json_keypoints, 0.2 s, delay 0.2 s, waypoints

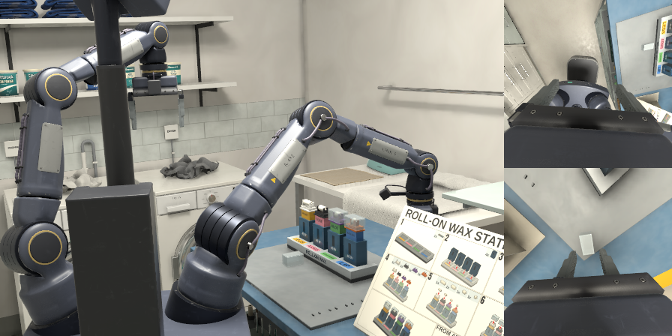R 246 -710 109, 0 0 -100, 97 -25 0, 44. L 374 -55 457, 0 0 -100, 0 -100 0, 110. Base. Camera -1096 -148 622, 98 -10 -20, -11 -99 -4
{"right": {"points": [246.1, -709.7, 229.1, 215.1, -701.7, 109.1, 276.9, -717.4, 109.0]}, "left": {"points": [374.2, -55.4, 577.1, 373.9, -120.1, 457.0, 374.0, 9.9, 457.2]}, "base": [0.0, 0.0, 0.000]}

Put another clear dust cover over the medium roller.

{"right": {"points": [244.0, -711.6, 183.1, 212.4, -705.6, 63.1, 275.2, -717.0, 63.0]}, "left": {"points": [373.4, -55.4, 577.1, 373.3, -120.3, 457.0, 373.3, 9.7, 457.2]}, "base": [0.2, 0.0, 0.000]}
